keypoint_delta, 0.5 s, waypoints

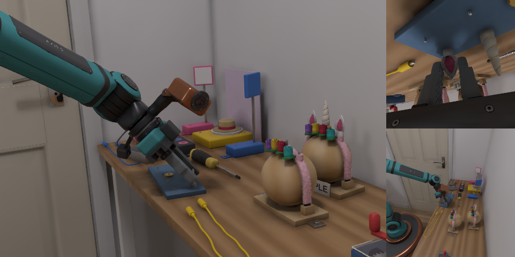R -24 313 937, 65 75 -11, 16 0 99, 21. Base. Camera 352, -1 23 97, 100 6 0

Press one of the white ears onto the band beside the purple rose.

R542452463509500546496500504 B500500500
